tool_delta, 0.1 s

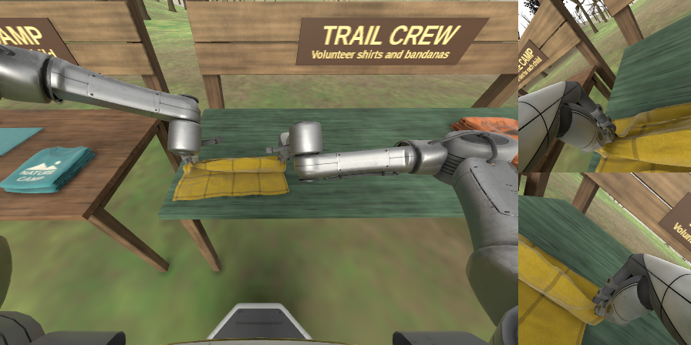R 89 438 491, -1 99 14, -6 -15 99, 0, tips 17 43 134, 27 55 136, 8 53 136, -11 51 132. L -244 438 487, -9 98 15, 53 18 -83, 0, tips 18 -45 134, 26 -56 136, 5 -54 135, -11 -51 132. Base. Head 0 46. Camera 1321, 0 72 69, 100 0 0

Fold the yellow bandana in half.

R499484514497500500500t505539480i492476488m497486492r500500500 L492515513503500500500t505464480i493524488m500510494r500500500 B500500500
